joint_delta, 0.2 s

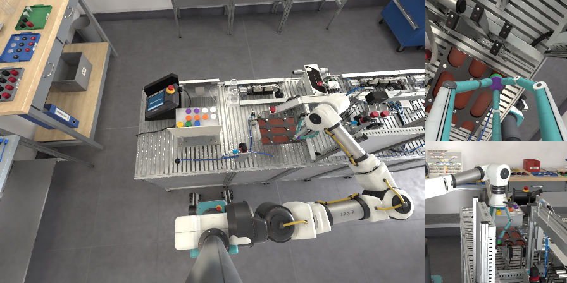R joints 103 91 -89 121 94 -98 -149, 427 -499 130, 0 0 -100, -100 1 0, 21, tips 0 -16 198, 15 10 199, -14 9 199. Torso joints 292. Camera 104 -16 979, 36 -2 -93, -8 -100 -1

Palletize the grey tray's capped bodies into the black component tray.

R494501496504494510503504t500527489i466480483m535479482
